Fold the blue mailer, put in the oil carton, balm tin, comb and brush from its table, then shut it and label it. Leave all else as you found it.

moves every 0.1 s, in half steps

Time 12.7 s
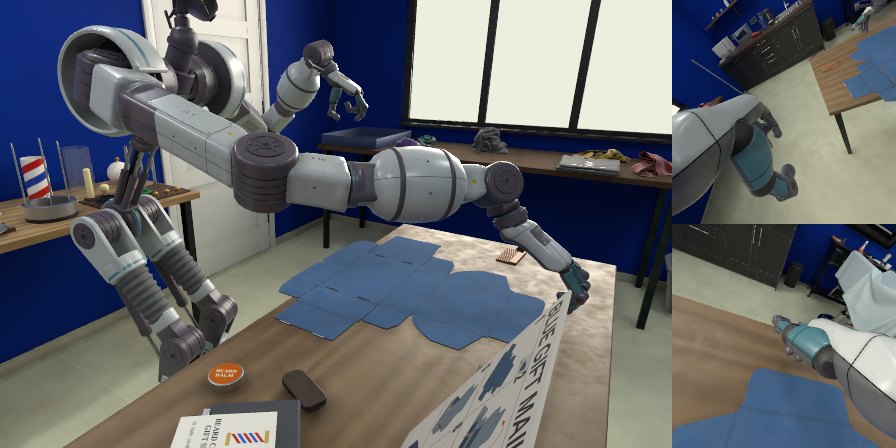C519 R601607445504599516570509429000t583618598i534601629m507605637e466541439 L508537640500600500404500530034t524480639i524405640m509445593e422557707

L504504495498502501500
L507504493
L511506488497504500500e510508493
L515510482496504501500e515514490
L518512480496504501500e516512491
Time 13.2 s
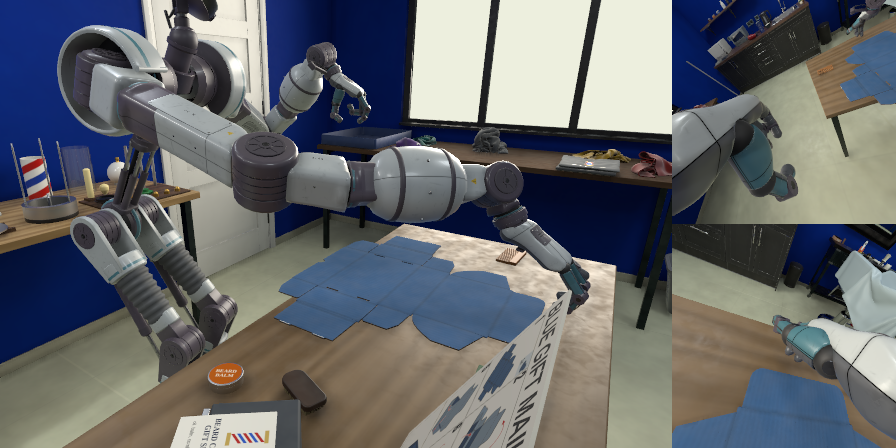C519 R601607445504599516570509429000t583618598i534601629m507605637e466541439 L510539636499600498405500532034t524480639i524405640m509445593e424558706

L520512476494506499500e516510491
L522514472493508500500e518512490
L525514470493508500500e521514488
L527516466493508500500e524514486
L528518460491508501500e526514484
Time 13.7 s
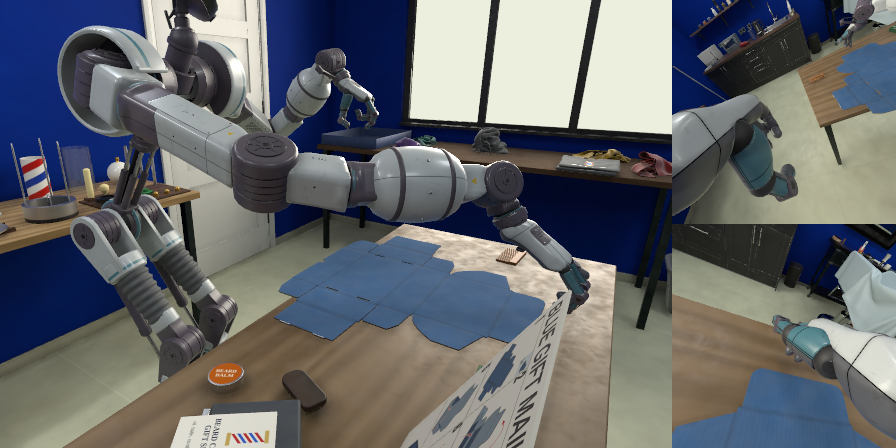C519 R601606445504599516570509429000t583618598i534601629m507605637e466541439 L517543628498600492408501539034t524480639i524405640m509445593e430560703

L529520455490510500500e528516480
L532522451490512500500e529518479
L534522447490512500500e534516479
L534522444490512500500e536514477
L535522439490512500500e537514476
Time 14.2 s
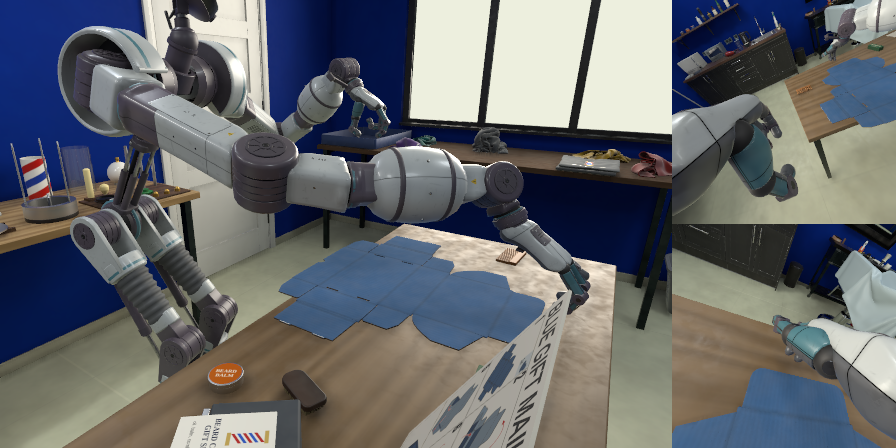C519 R601607445504599516570509429000t583618598i534601629m507605637e466541439 L526548613495599484413504549034t524480639i524405640m509445593e439563699

L534522434490512500500e540512474
L534524430492514499500e542510473
L533526428492514499500e541510471
L532526424492514499500e543508470
L530526420492514499500e544504472
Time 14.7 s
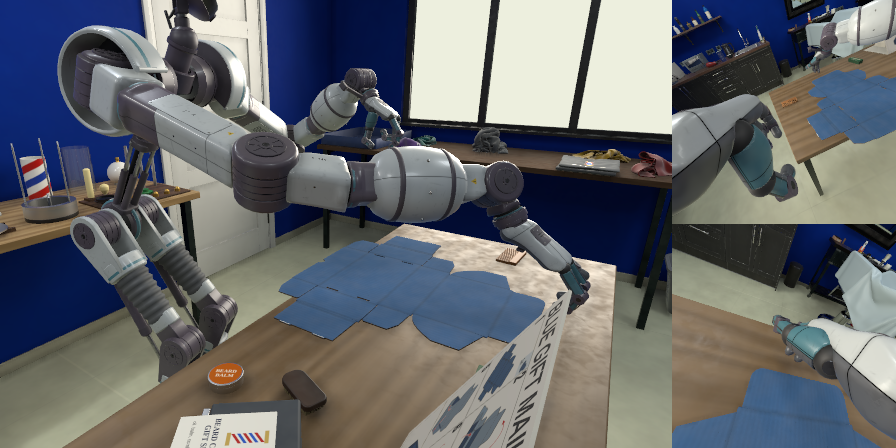C519 R601607445504599516570509429000t583618598i534601629m507605637e466541439 L535555593493597478420507560034t524480639i524405640m509445593e451565692

L529526419493514500500e545502471
L527526420494514499500e545498471
L524526420495514496500e544496472
L521528419495512496500e543494475
L520530420496512498500e545490473
